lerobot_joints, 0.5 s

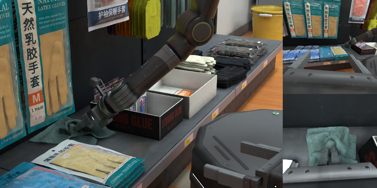R joints 12 5 41 -71 -29 -80, 517 -376 37, 61 -50 -62, -63 -78 0, 7. L joints -17 36 77 -44 70 -120, 355 337 263, 55 -83 -7, -84 -55 -4, 110. Torso joints 376. Camera 682 940 632, -26 -90 -35, -96 28 -1
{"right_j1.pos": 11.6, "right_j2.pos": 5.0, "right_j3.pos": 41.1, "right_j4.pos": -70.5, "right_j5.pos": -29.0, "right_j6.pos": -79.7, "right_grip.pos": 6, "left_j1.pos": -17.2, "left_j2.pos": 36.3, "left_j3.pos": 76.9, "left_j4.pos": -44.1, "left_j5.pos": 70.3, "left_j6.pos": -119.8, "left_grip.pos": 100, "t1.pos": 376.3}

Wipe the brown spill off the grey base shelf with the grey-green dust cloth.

{"right_j1.pos": 10.7, "right_j2.pos": 5.0, "right_j3.pos": 43.3, "right_j4.pos": -69.2, "right_j5.pos": -28.9, "right_j6.pos": -81.7, "right_grip.pos": 43, "left_j1.pos": -17.2, "left_j2.pos": 36.3, "left_j3.pos": 76.9, "left_j4.pos": -44.1, "left_j5.pos": 70.3, "left_j6.pos": -119.8, "left_grip.pos": 100, "t1.pos": 376.3}
